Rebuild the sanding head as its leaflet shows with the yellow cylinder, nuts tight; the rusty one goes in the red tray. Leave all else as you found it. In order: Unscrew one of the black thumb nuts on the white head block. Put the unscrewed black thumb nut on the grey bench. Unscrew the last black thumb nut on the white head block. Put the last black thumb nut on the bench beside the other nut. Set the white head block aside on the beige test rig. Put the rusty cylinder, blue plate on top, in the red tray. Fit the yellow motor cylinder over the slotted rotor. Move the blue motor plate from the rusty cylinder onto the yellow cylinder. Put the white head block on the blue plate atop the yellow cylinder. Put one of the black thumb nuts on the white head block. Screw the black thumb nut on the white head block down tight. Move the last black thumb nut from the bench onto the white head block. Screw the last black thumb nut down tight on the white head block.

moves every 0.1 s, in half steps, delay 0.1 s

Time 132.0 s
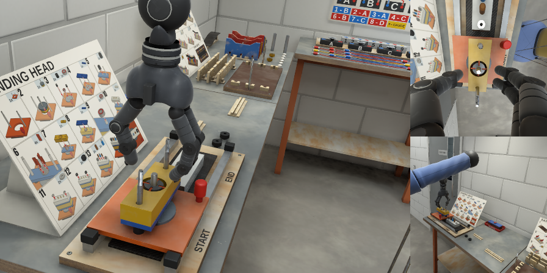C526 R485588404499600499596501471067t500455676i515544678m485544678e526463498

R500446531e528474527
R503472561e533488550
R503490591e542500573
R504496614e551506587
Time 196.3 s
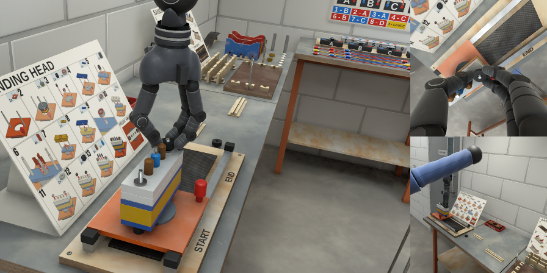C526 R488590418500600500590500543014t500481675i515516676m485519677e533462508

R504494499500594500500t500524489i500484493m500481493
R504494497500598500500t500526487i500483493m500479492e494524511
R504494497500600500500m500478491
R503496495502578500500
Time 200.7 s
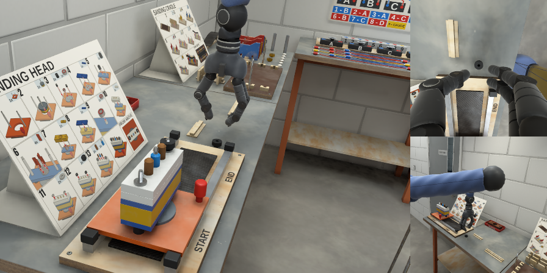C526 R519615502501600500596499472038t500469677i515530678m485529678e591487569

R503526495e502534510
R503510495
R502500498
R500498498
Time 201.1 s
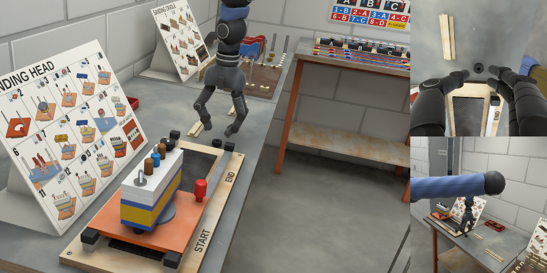C526 R519619502500600500596500472038t500469677i515530678m485529678e591491569

hold
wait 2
R502506498
R502516498
R500532500e497534505
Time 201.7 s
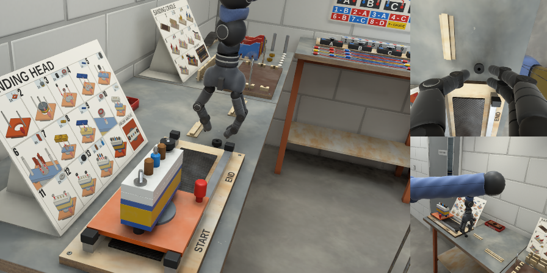C526 R519621502500600500596500472038t500469677i515530678m485529678e590492569

R500542500e500552510
R500536500
R500522498
R501508496
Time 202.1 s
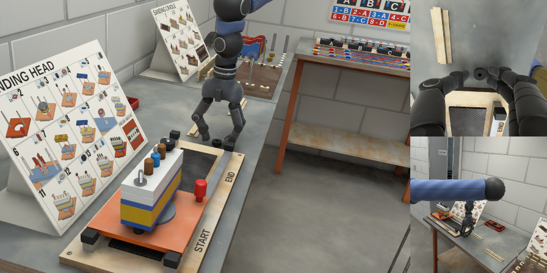C526 R519629502500600500596500472038t500469677i515530678m485529678e589499570

R503502495
hold
hold
hold
Rt500509500i500491500m500492500
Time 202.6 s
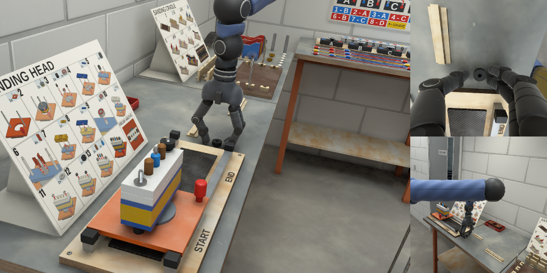C526 R519629502500600500596500472038t500469677i515530678m485529678e589499570

Rt500513500i500488500m500488500
Rt500508500i500489500m500489500
Rt500506498i500496499m500496499
Rt500512495i500492497m500493497
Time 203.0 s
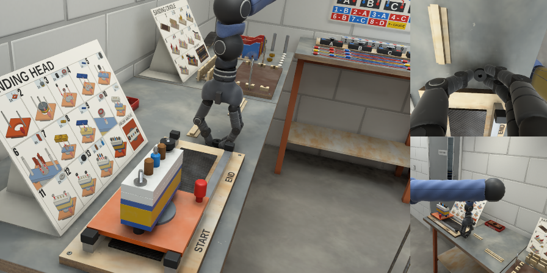C526 R519629502500600500596500472019t500479677i515520679m485520678e589499570

Rt500519492i500487495m500488495
Rt500518492i500486494m500487495
Rt500517493i500485494m500486495
R502488498t500517493
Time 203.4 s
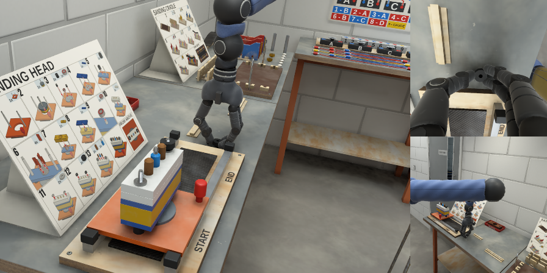C526 R519629502500600500596500472015t500482676i515519678m485520677e589499570

R502474498
R502448498m500486495
R502418498
R502394498e529456504
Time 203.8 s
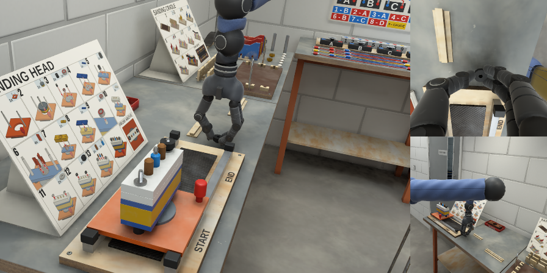C526 R519622502500600500596500472015t500482676i515519678m485519677e592496571

R502378498e529448500
R501370496e528446498
R499368494e523448495
R494374483e510448490
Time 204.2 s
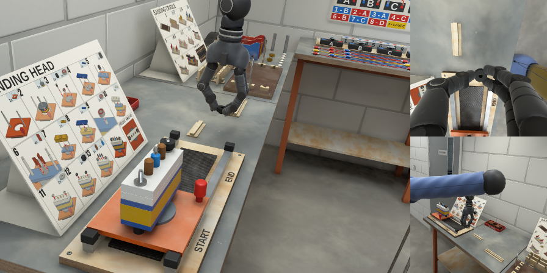C526 R519597502499600500596501472015t500482676i515519678m485519677e598484571

R489386466502498498500e488446480
R481408441502496498500e466430464
R472430414500494498500e449398441
R466454395500494498500e431398427
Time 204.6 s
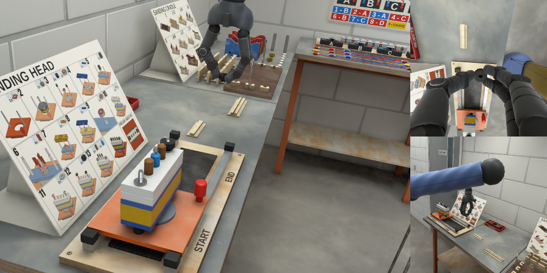C526 R516576493499600500596501473015t500482676i515519678m485519677e592468563

R461474383500494500500e417428425
R460492380500494500500e408464430
R460498378498494500500e403478428
R460498378498494500500e407484426
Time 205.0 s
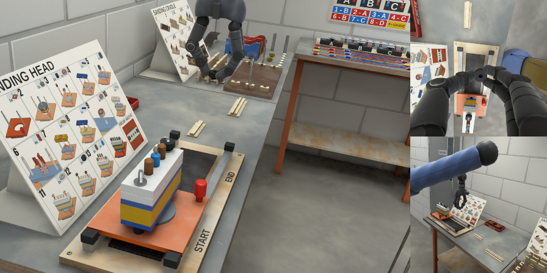C526 R508572469500600501598500478015t500482676i515519678m485519677e572456546

R459498376498494500500e408486421
R461498375498494500500e413490418
R459498374498494500500e417494415
R459498374498492500500e420498411
